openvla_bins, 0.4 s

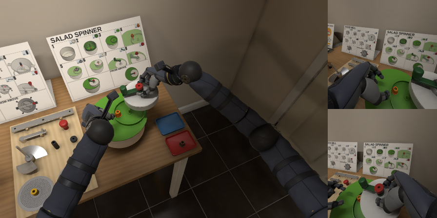R -84 -71 833, -60 63 49, -37 -76 53, 16, tips 15 26 124, 15 69 126, 6 45 62, -10 43 56, -22 42 51. L -207 13 803, 25 3 97, 89 40 -24, 22, tips 15 -22 124, 15 -72 125, 6 -44 71, -10 -41 63, -22 -40 56. Base. Camera 856, 3 -59 -81

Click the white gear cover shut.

94 150 120 127 124 125 5 128 128 128 128 128 128 128 128 128 128 128 128 128 128 128 105 150 103 128 128 128 59 128 128 128 128 128 128 128 128 129 128 128 129 127 128 129 128 128 128
